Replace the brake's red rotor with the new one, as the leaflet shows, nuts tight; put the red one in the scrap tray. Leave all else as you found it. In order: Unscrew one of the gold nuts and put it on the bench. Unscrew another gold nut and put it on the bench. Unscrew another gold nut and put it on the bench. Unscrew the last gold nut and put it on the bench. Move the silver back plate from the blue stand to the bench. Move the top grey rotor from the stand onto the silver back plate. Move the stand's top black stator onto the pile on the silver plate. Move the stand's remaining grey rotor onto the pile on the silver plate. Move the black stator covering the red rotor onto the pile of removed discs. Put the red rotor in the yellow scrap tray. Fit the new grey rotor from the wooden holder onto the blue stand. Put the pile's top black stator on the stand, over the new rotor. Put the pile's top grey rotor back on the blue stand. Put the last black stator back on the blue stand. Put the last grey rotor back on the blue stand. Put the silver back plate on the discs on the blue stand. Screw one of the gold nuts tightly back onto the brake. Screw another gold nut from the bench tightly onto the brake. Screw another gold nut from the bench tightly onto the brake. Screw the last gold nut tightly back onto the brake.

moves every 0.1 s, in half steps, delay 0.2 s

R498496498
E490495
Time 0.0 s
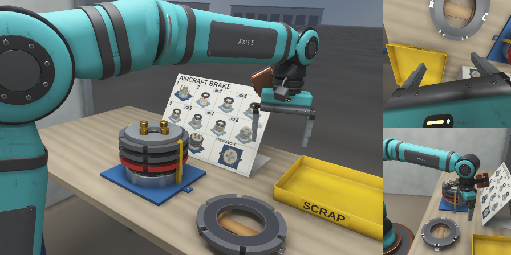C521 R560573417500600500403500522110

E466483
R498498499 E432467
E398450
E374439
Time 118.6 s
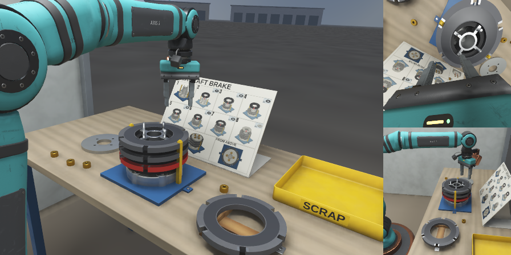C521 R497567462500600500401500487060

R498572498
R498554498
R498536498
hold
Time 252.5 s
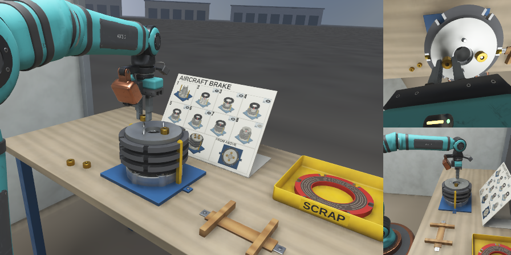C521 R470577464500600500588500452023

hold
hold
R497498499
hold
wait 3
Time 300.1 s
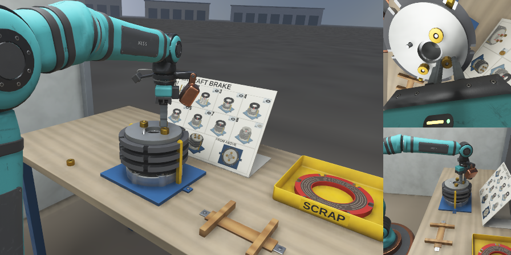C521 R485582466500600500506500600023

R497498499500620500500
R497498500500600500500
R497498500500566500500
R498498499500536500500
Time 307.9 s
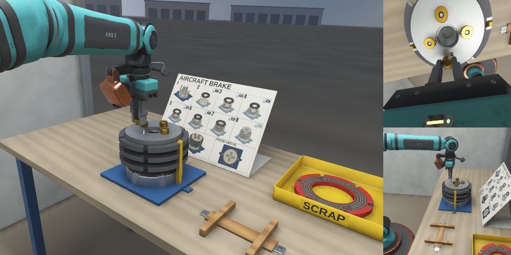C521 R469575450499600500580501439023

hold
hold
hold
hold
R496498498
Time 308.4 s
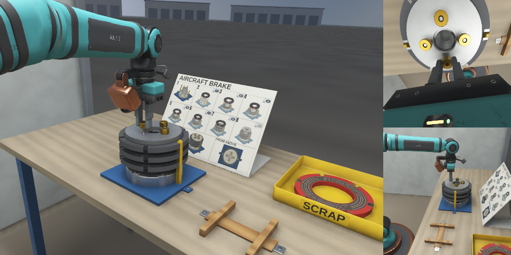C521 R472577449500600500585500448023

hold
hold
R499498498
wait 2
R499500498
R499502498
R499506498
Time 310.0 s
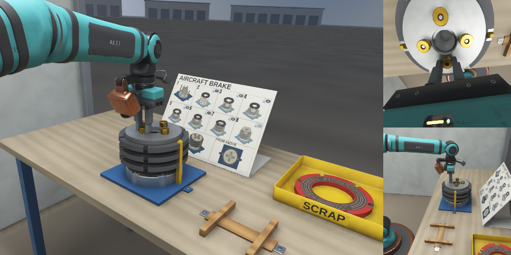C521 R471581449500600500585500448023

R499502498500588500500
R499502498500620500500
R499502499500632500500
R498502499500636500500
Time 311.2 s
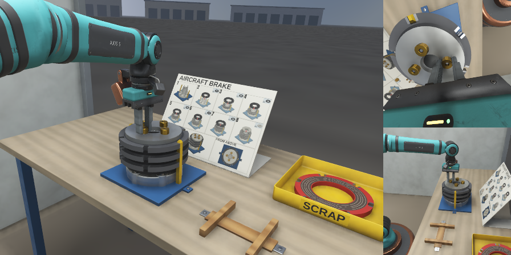C521 R471581449500600500428500430023

R499502497500636500500
R498502498500636500500
R498502498500636500500
R498502499500636500500
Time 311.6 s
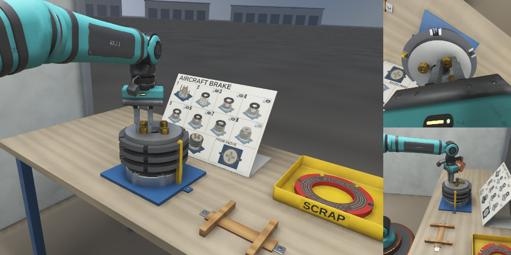C521 R471581449500600500400500503023

R499502498500636500500
R499502498500634500500
R499502499500636500500
R498502499500636500500
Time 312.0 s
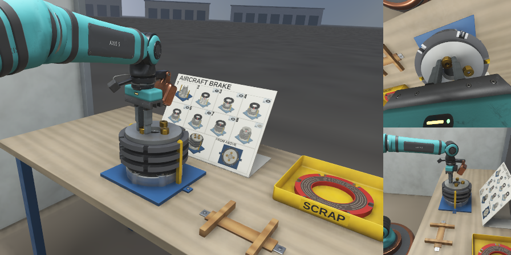C521 R471581449500600500433500575023

R499502497500636500500
R498502498500634500500
R498502498500632500500
R498502499500600500500
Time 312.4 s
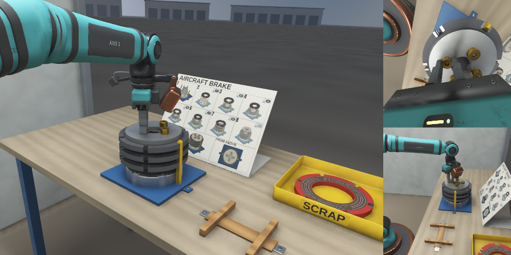C521 R471581449500600500508500600023

R499502498500556500500
hold
hold
hold
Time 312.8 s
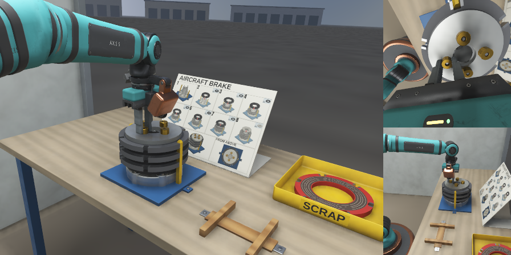C521 R471581449500600500565500576023

R499502498500456500510
R499502498500410500508
R499500498500374500500
R499496498500366500500
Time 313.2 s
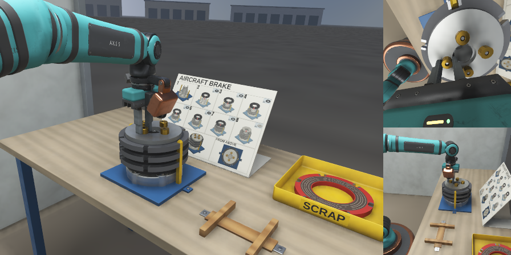C521 R471582449500600500562500578033

R499496498500364500500
R500496498500364500500
R498498498500364500500
R499498497500364500500
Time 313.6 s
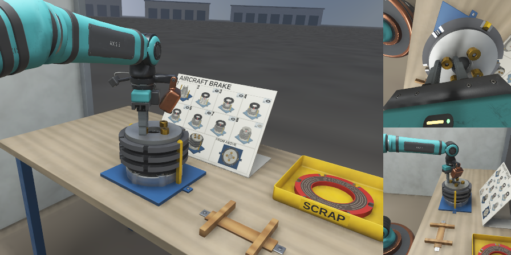C521 R471582449500600500500500600031

R499498497500364500500
R500496497500364500500
R499496498501366502500
R499496498501366502500
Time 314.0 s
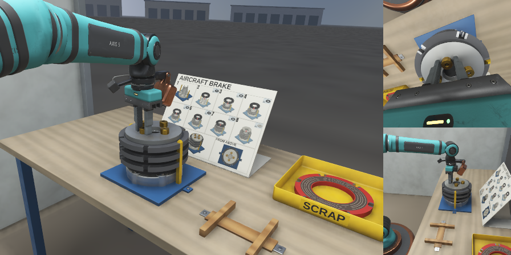C521 R471582449500600500420501561031

R500498498500364500500
R500498498500364500500
R500498498500364500500
R500498500500364500500
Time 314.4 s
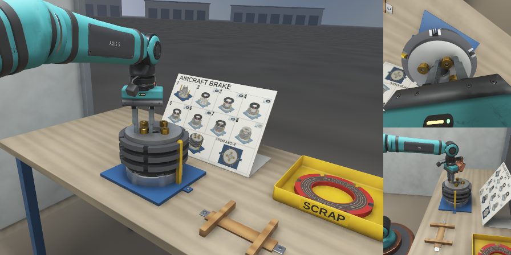C521 R471581449500600500401500484031

R500498500500364500500
R499498499500364500500
R499496498498366501500
R498496496500366500500
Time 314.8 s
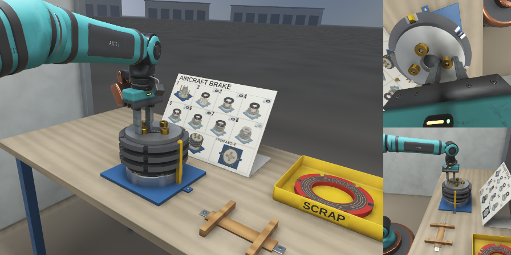C521 R471582449500600500436500423031

R500498498500364500500
R500498498500364500500
R500498498500370500500
R499498497500406500500
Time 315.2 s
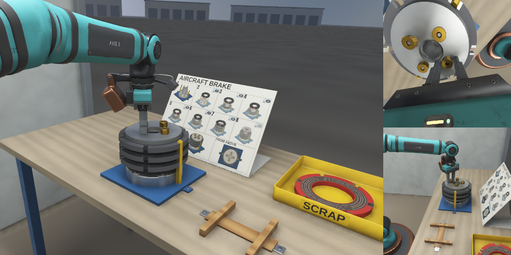C521 R471581449500600501522500402031

R500498497500454500469
R499498499500524500500
R499498499500582500500
R499498499500620500500
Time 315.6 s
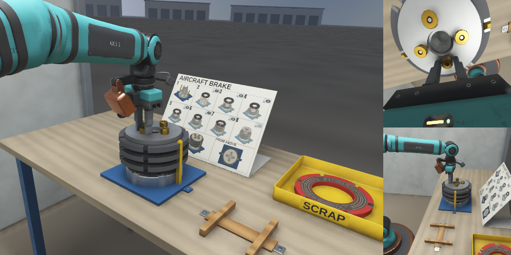C521 R471581449500600501573501432031

R500498500500634500500
R500498500500636500500
R501498498500636500500
R500498498500636500500
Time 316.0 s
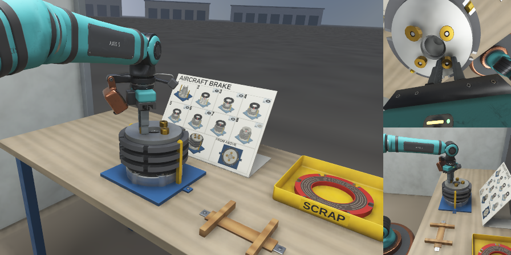C521 R471581449500600501525501403023

R500498498500636500500
R499498498500636500500
R499498498500636500500
R500498497500636500500
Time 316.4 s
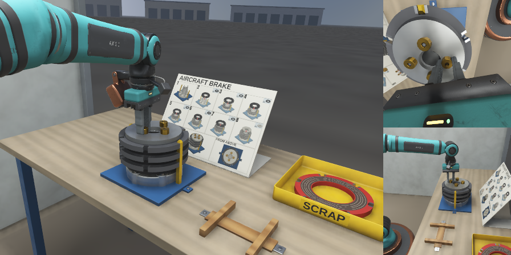C521 R471582449500600500447500415023

R499498497500636500500
R499498497500636500500
R498498498500636500500
R498498496500636500500
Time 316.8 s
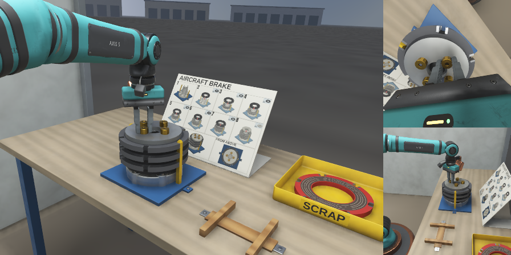C521 R471582449500600500402500481023

R499498496500636500500
R498498496500636500500
R498498497500634500500
R497498497500634500500
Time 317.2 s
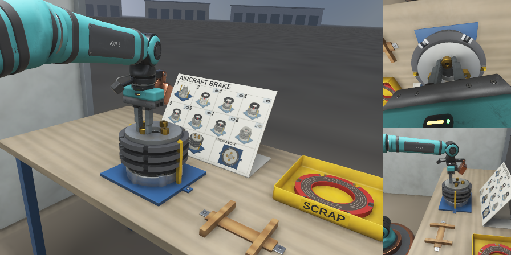C521 R472582449500600500419500559023

R497498498500636500500
R497498497500636500500
R498498498500636500500
R498498498500632500500
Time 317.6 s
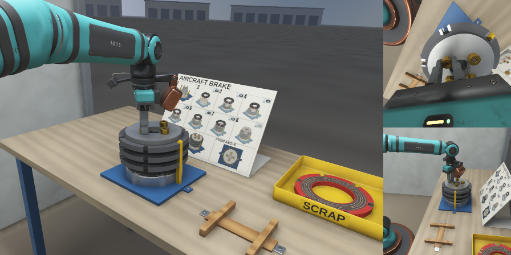C521 R472582449500600500487500599023

R498498499500600500500
R497498499500552500510
R497498500500482500508
R497498500500422500500
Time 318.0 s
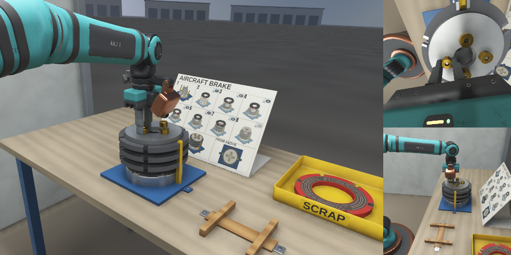C521 R472582449500600500554501584023

R499498498500382500500
R501498497502366499500
R499498498502364499500
R500496498502364500500
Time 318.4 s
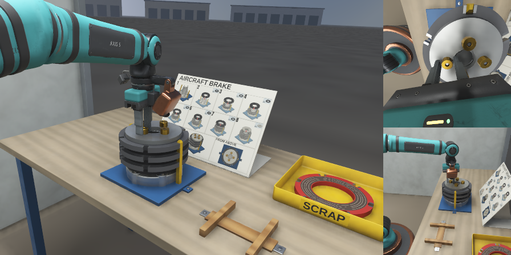C521 R471582449500600499534501594031

R498496498500364500500
R499498498500364500500
R499498497500364500500
R500498497500366500500
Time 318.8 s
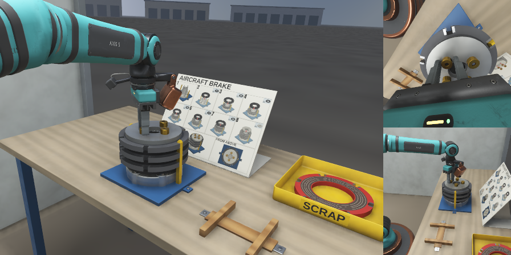C521 R471582449500600500455500589031

R500498497500366500500
R499498498500366500500
R500498500500364500500
R500498500500364500500
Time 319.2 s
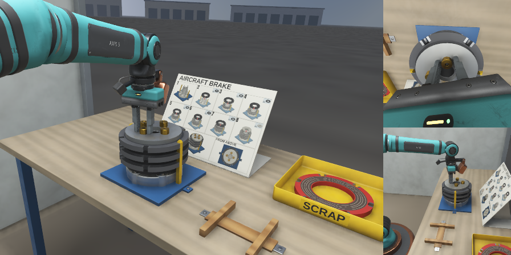C521 R471582449500600500404500528031

R500498498500364500500
R499498497499364502500
R499498497499364502500
R499498499500364500500
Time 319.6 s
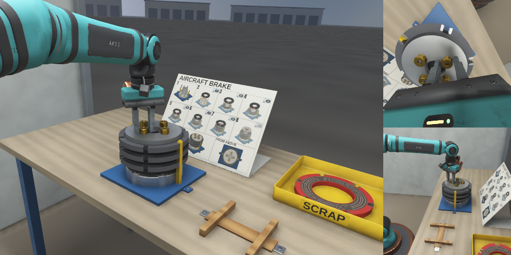C521 R471582449501600500414501449031

R499498498500364500500
R499496498500364500500
R500496498500366500500
R500498498500366500500
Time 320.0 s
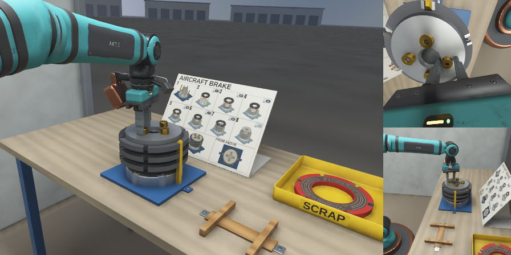C521 R471582449500600500478500402031

R500498498500366500500
R501498498500396500500
R498498499500440500500
R499498499
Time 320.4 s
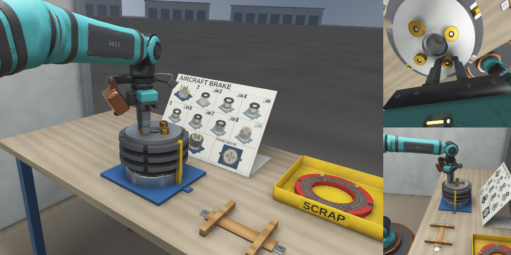C521 R471582449500600501556500417031

hold
hold
R500498497500546500469
R500498497500592500500
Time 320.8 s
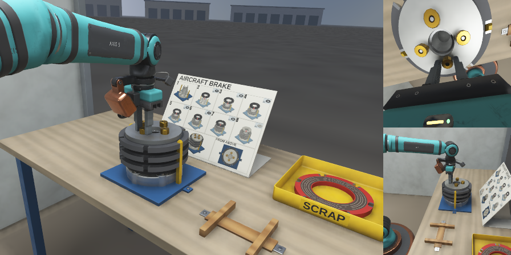C521 R471582449500600500575500434031

R500498497500628500500
R498498499500634500500
R498498499500636500500
R499498498500636500500
